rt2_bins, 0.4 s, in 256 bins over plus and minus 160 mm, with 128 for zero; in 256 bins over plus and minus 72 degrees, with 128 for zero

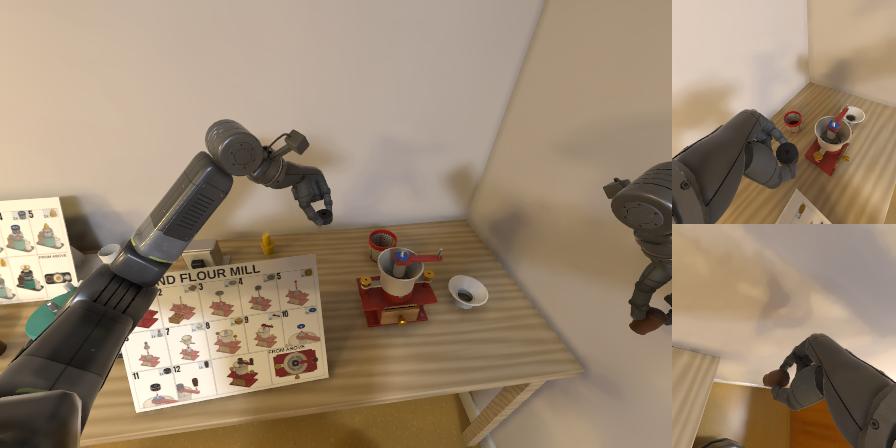R 440 -417 303, -15 1 -99, 0 -100 -1, 13, tips 15 27 124, 15 64 125, 6 45 63, -10 42 56, -22 41 51. L 519 149 349, -7 -41 -91, -99 17 0, 18, tips 15 -24 124, 15 -69 126, 7 -45 63, -10 -43 56, -22 -42 51. Base. Camera 77 11 693, 76 19 -63, 24 -97 -1

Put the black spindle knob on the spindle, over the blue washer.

0 130 131 128 128 128 128 255 128 128 128 128 128 128 128 128 128 128 128 128 128 128 128 130 131 127 128 128 128 247 128 128 128 128 128 128 128 128 128 128 128 128 128 128 128 129 130 128
